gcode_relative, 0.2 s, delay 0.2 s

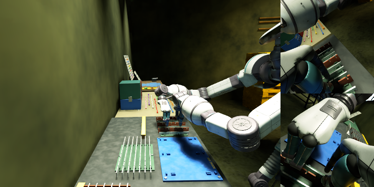R 733 -168 76, 0 7 -100, -1 100 7, 1, tips 21 43 153, 24 74 155, 8 54 93. L 634 -169 74, -1 -7 -100, 0 100 -7, 1, tips 21 -43 153, 24 -74 155, 8 -54 93. Base. Camera 869 1078 558, 3 -98 -20, -100 -3 -4

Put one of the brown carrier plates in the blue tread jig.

T1 G91 G1 X0.1 Y-1.0 Z-11.8
T2 G91 G1 X-0.2 Y0.2 Z-11.0 A0.0 B0.0 C0.0 S1.1
